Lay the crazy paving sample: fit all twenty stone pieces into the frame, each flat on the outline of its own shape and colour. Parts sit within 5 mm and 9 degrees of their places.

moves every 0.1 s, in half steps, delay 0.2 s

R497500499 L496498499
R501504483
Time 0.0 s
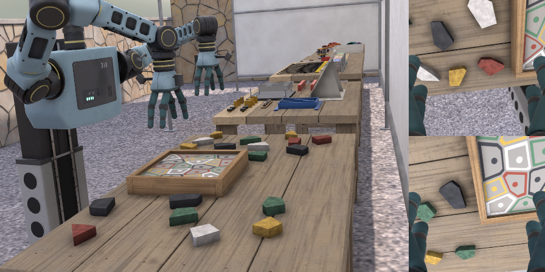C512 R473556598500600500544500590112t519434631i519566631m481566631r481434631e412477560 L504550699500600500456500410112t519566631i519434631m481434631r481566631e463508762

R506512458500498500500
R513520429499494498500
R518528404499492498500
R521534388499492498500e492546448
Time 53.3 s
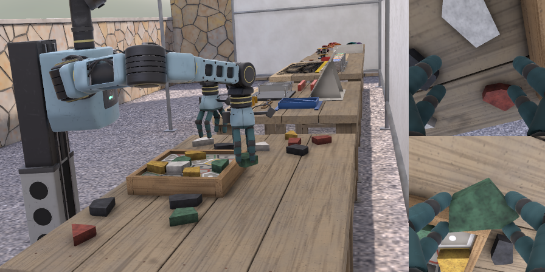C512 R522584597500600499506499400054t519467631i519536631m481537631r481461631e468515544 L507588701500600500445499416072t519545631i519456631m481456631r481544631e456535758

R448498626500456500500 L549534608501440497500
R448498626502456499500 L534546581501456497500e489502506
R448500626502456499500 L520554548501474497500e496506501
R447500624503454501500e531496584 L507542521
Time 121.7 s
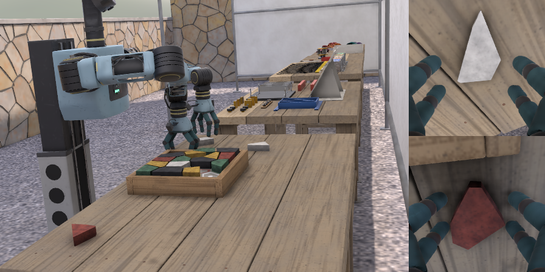C512 R475605698500600500408500539059t519463631i519539631m481541631r481461631e474520627 L497599753500600500439500580073t519544631i519456631m481456631r481545631e448529810

Rt500505500i500495500m500495500r500505500
Rt500505500i500495500m500495500r500499500
Rt500505500i500495500m500495500r500499500
Rt500505500i500495500m500501500
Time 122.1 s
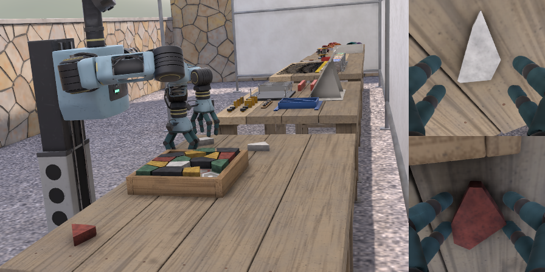C512 R475606698500600500408500539048t519469631i519533631m481536631r481465631e474520627 L497599753500600500439500580073t519544631i519456631m481456631r481545631e448529810

Rt500505500i500495500
Rt500505500i500495500
Rt500505500i500495500m500501500
Rt500505500i500495500
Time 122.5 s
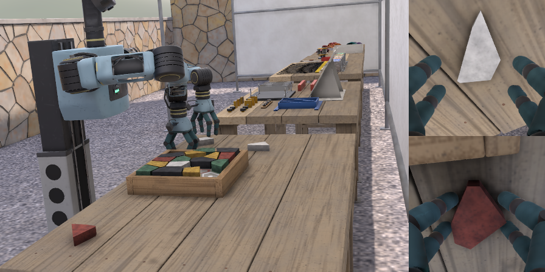C512 R475606698500600500408500539037t519475631i519528631m481536631r481463631e474520627 L497599753500600500439500580073t519544631i519456631m481456631r481545631e448529810

Rt500499500i500495500
Rt500499500i500495500
Rt500502499i500497499m500497499r500503500
Rt500507499i500493498m500491499r500509500
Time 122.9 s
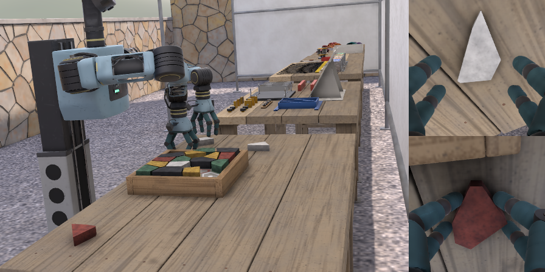C512 R475606698500600500408500539030t519478631i519523631m481536631r481463631e474520627 L497599753500600500439500580073t519544631i519456631m481456631r481545631e448529810

Rt500505499i500496498m500494499r500506499
Rm500496500
Rt500504499i500494498m500495499
Ri500493498m500494499r500505499
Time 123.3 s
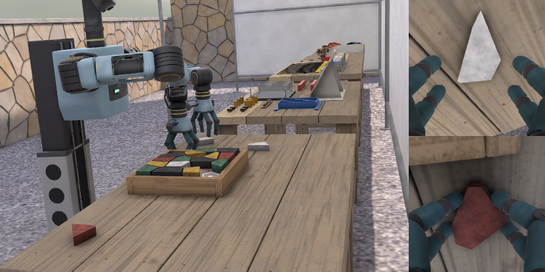C512 R475606698500600500408500539027t519479631i519522631m481534631r481466631e474520627 L497599753500600500439500580073t519544631i519456631m481456631r481545631e448529810

Rr500505500
hold
R497494499
R497478499
R499456496
R501428489500502500500
R503406476500504500500
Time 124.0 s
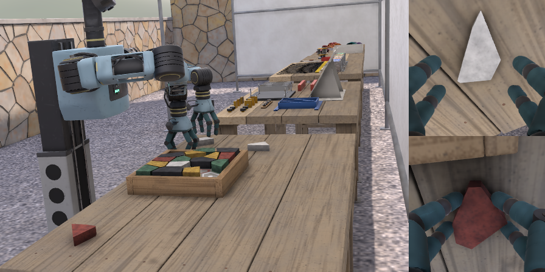C512 R475603698500600500408500539027t519479631i519522631m481534631r481466631e474519627 L497599753500600500439500580073t519544631i519456631m481456631r481545631e448529810

R506402448501510504500t500505498i500493498m500493499r500506499
R510410421501518508500t500506498i500492498m500492499r500507499e479452414
R516434394499524511500i500491498m500491499r500508499
R518454379498528513500r500508499
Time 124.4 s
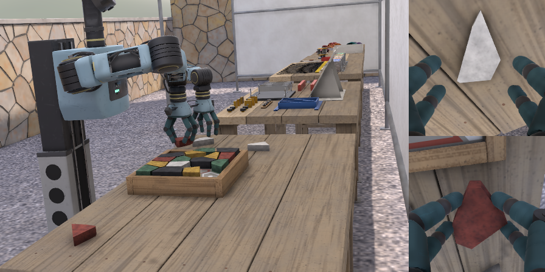C512 R476588691498600500410498544027t519479631i519522631m481534631r481466631e472511617 L497599754500600500439500580073t519544631i519456631m481456631r481545631e448529810

R519476370498530513500
R520488367498530513500m500491499
R520496366496530514500
R522498365495530512500
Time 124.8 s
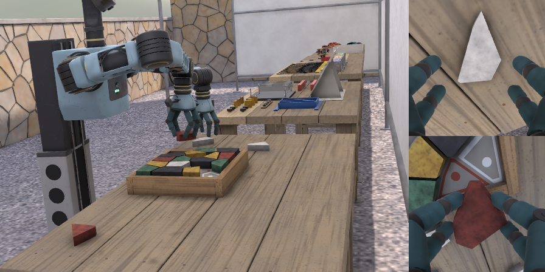C512 R479582671491600501419492558026t519479631i519522631m481534631r481466631e465509598 L497599753500600500439500580073t519544631i519456631m481456631r481545631e448529810

R520500366494530513500
R519500364494530513500
R519502364494530513500
R522502365494530513500e442508443
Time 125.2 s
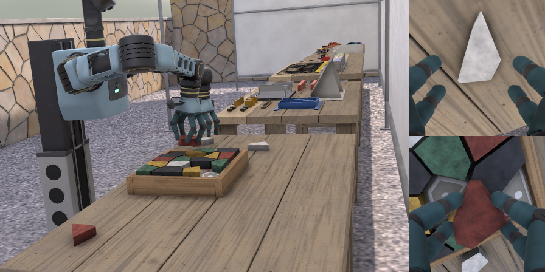C512 R483582648484599501431488571026t519479631i519522631m481534631r481466631e454511583 L497599753500600500439500580073t519544631i519456631m481456631r481545631e447529810

R520502372494530513500e451506457
R517502383494530513500
R514504405493524511500
R509504430
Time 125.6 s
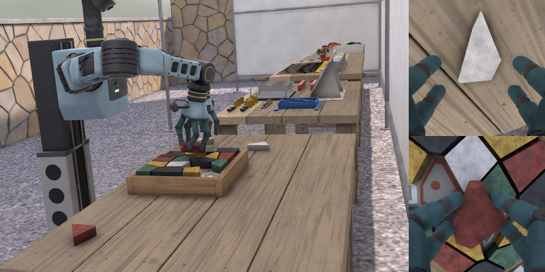C512 R486582627477597502445485582026t519479631i519522631m481534631r481466631e445512574 L497599753500600500439500580073t519544631i519456631m481456631r481545631e447529810

R506504458495508504500
hold
hold
R497498499
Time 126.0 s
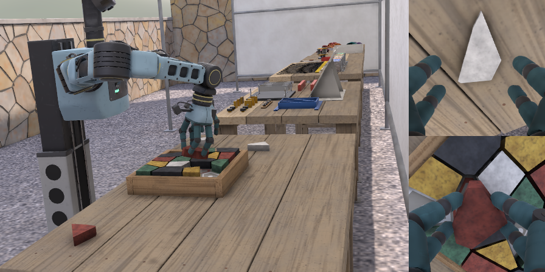C512 R488583618474597501452486586026t519479631i519522631m481534631r481466631e442513572 L497599753500600500439500580073t519544631i519456631m481456631r481545631e447529810

hold
hold
R499504498499506496500t500505499i500493498m500492499r500507499 L497522499500498500500t500495500i500505500m500505500r500496500
R501512497498510494500i500494499m500493499r500506499 L497540499502496499500
R501528497499510496500t500504499i500495499m500494499r500505499 L496542499i500505500m500505500
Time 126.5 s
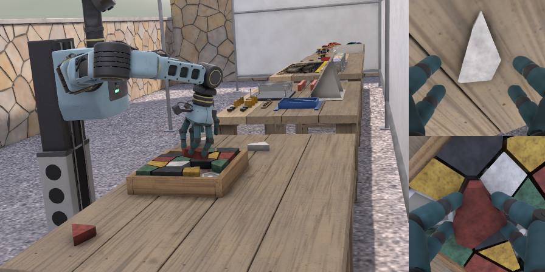C512 R488583618474597501452486587026t519479631i519522631m481534631r481466631e442513572 L497599753500600500439500579072t519544631i519456631m481456631r481544631e448529810

R500538500499506498500 L498526501t500495500i500505500m500505500r500496500
R498538501m500495499r500504499 Lt500495500i500505500m500505500r500496500
R498528501i500496499m500495500 L498504501t500495500i500505500m500505500r500496500
R496516499 Lt500495500i500505500m500505500r500496500
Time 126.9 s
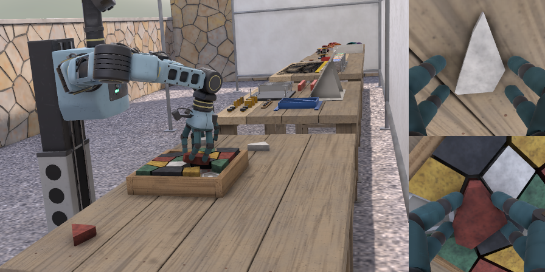C512 R488589618476597501456488589027t519479631i519522631m481534631r481466631e443515572 L497605753500600501438499578059t519537631i519462631m481462631r481540631e449531809

Lt500495500i500505500m500505500r500495500
L497498499t500495500i500505500m500505500r500495500
Rt500503500 Lt500501500i500505500m500505500r500495500
Li500505500m500499500r500495500
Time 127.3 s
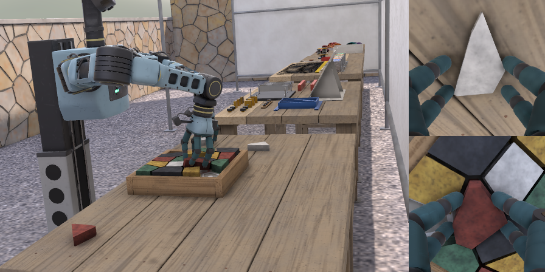C512 R488591618476597501456488589027t519479631i519522631m481535631r481466631e443516572 L497605753500600501438499578049t519533631i519467631m481467631r481535632e449531809

Ri500495499 Lt500502500i500505500m500499500r500495500
R498500501t500502500i500498500m500497500r500502500 Li500505500r500494500
R496500499t500500499i500501500m500501500r500501500 Li500505500m500499500r500494500
R494498500t500498499i500502500m500502500r500498500 Li500505500r500494500
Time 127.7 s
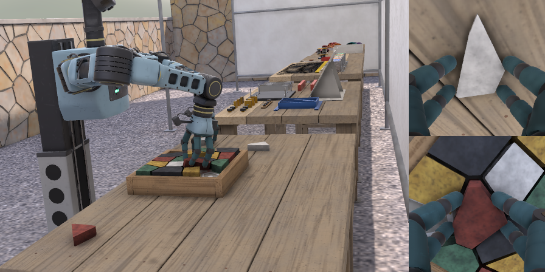C512 R488591618476597501456488589028t519479631i519522631m481535631r481466631e443516572 L497605753500600501438499578045t519534631i519473631m481467631r481530632e449531809

Rt500496500i500504500m500504500r500496500 Li500505500r500499500
R492484496t500485500i500514500m500510500r500489500 Li500505500
R493460490t500482500i500517500m500511500r500488500 Li500505500r500501499
R479450469497508499500i500514500m500506500r500494500 Lt500497499i500504498m500505499r500493498
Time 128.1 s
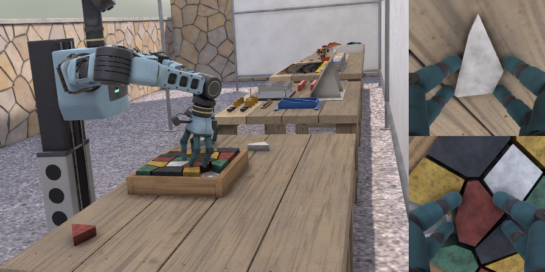C512 R488591618476597501456488589037t519474631i519527631m481539631r481462631e442516572 L497605753500600501438499578041t519534631i519477631m481466631r481527632e449531809

R453456437495522497500t500493500m500499500r500501500 Lt500493499i500508497m500510498r500487497
R429474409492538494500m500496499 Lt500493499i500509497m500511498
R413488391487554494500 Lr500488497
R409496386486566494500
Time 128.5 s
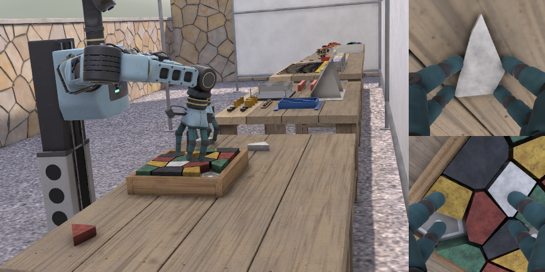C512 R482584609478598501465491593064t519460631i519540631m481543631r481458631e431515566 L497605753500600501438499578036t519532631i519479631m481468631r481526631e449531809

R409500386486572494500m500499500
R409500386486574494500
R409500386486574494500
R407502387486574494500e355566519 L498486501
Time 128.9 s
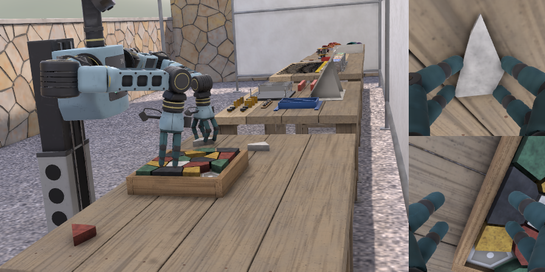C512 R467583590483599502503499600065t519459631i519540631m481541631r481459631e406523560 L497605753500600501438499578036t519531631i519479631m481468631r481526631e449531809

R406502385487574494500e367564532 L498466501
R407504387489574493500 L499440496500502500500
R407506387489574493500 L498420488500506500500
R406508385489576493500e406526549 L498412475498520501500
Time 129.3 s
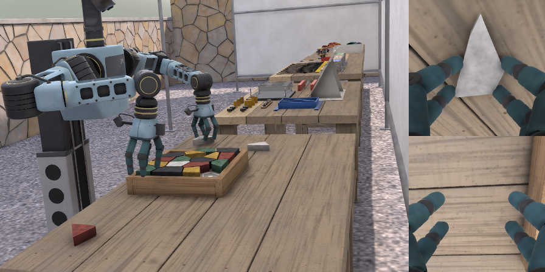C512 R452583571489599502544503590065t519459631i519540631m481541631r481459631e382533565 L497601753500600501438499579036t519531631i519479631m481468631r481525631e448530810

R406510385491576492500 L496418461497542503500
R408514384491576492500 L495432445497562505500
R408520384494576494500e446516540 L496448434496574506500
R412530390494574494500e458518534 L495460424495578504500e563512467
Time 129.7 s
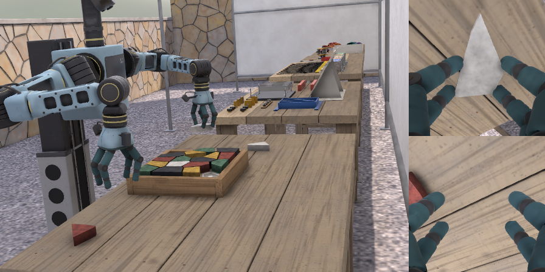C512 R438585552495600501578503562065t519459631i519540631m481541631r481459631e368537573 L496587747499600499455500589036t519531631i519479631m481468631r481525631e451529808

R416542397496572493500e469520529 L495470420493578504500e567512460
R429554418496558495500e480518521 L492480416493578504500e569512455
R453564446497540497500 L494486416493578504500
R474556473 L493492414492580502500
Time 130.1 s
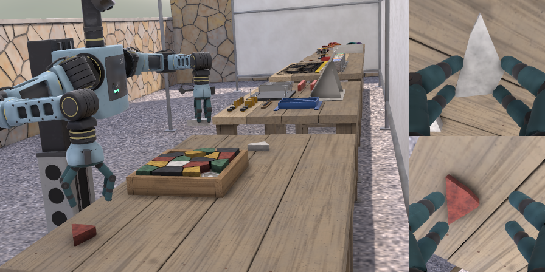C512 R424591535499600501597501526065t519459631i519540631m481541631r481459631e362541578 L496582734496600498499502600036t519531631i519479631m481468631r481525631e462531802

R488536489 L494496416490578503500
R495514497 L494498416490578503500
L491498415490578503500
L491498415490578501500
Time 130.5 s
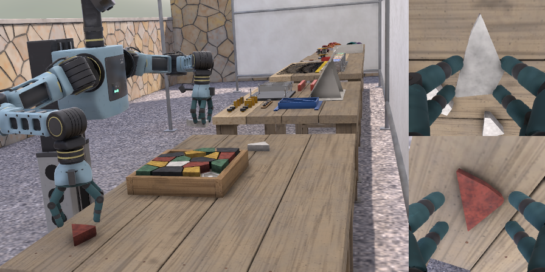C512 R421599531500600500598500518065t519459631i519540631m481541631r481459631e361541579 L495581719492600496543507590036t519531631i519479631m481468631r481525631e473534793

L491498415488578502500
L493498414487578500500
L493498414485578500500
L492498416485578500500e537502425
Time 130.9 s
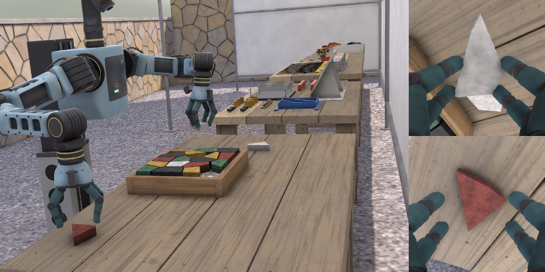C512 R421599531500600500598500518065t519459631i519540631m481541631r481459631e361541579 L494581704488599495578512561036t519531631i519479631m481468631r481525631e482537781

L492498416485578500500
L492498416485578499500
L492498416485578499500
L494498416485576499500
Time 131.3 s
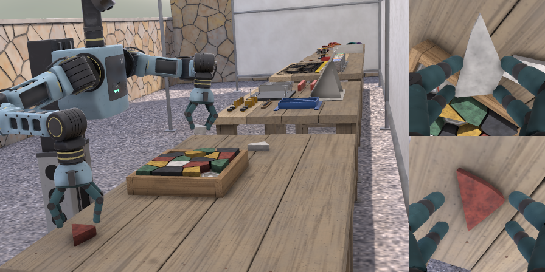C512 R421599531500600500598500518065t519459631i519540631m481541631r481459631e361541579 L493581690485599493597516519036t519531631i519479631m481468631r481525631e488538768

L494498416483576499500
L493500414482576497500
L492500416480578498500
L492498416480578498500
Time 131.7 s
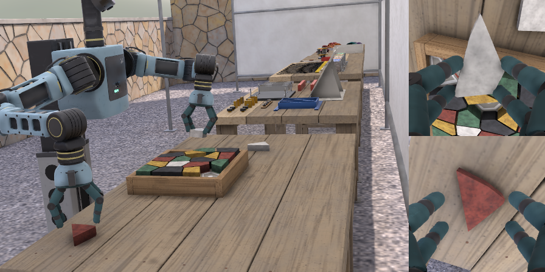C512 R421599531500600500598500518065t519459631i519540631m481541631r481459631e361541579 L492581675482598492595515473036t519531631i519479631m481468631r481525631e491539754

L494498416480576498500
L493498414480576496500
L493500414480576496500
L494502422482566495500
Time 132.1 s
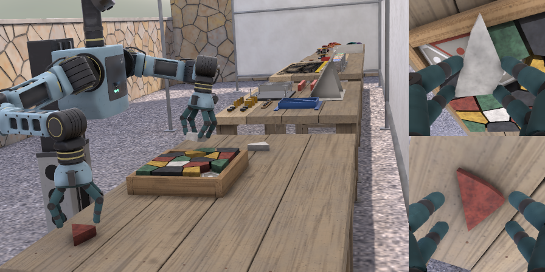C512 R421599531500600500598500518065t519459631i519540631m481541631r481459631e361541579 L491581660479597490573509433036t519531631i519479631m481468631r481525631e491539740

L493502433484550497500
L495502451489530497500
hold
L499500492
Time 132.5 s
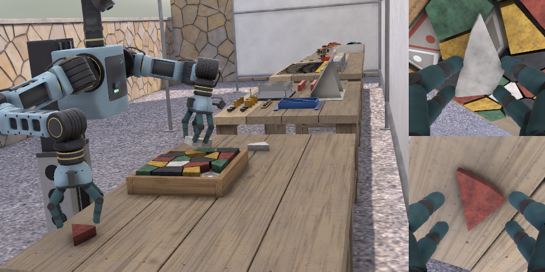C512 R421599531500600500598500518065t519459631i519540631m481541631r481459631e361541579 L490582648477597489548502412036t519531631i519479631m481468631r481525631e489538729

hold
hold
hold
hold
